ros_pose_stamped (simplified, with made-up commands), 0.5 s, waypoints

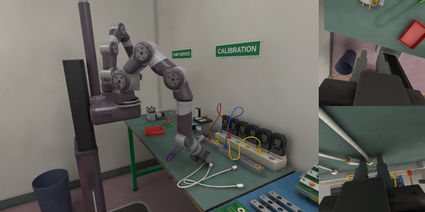R 403 -348 21, 69 14 -71, -20 98 0, 23. L 294 395 304, 0 0 -100, 10 -99 0, 23. Base. Camera -150 -1020 533, 40 88 -25, 91 -42 -5
right_pose: {position: {x: 0.4026, y: -0.3477, z: 0.0208}, orientation: {x: -0.093, y: 0.921, z: 0.040, w: 0.376}}
right_gripper: {position: 0.0228}
left_pose: {position: {x: 0.2944, y: 0.3955, z: 0.3037}, orientation: {x: 0.999, y: 0.051, z: 0.002, w: 0.000}}
left_gripper: {position: 0.0228}
base: {forward: 0.0000, left: 0.0000, turn_left: 0.000}

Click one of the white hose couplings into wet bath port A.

right_pose: {position: {x: 0.4011, y: -0.3496, z: 0.0209}, orientation: {x: -0.094, y: 0.921, z: 0.040, w: 0.376}}
left_pose: {position: {x: 0.2945, y: 0.3956, z: 0.3037}, orientation: {x: 0.999, y: 0.051, z: 0.002, w: 0.001}}
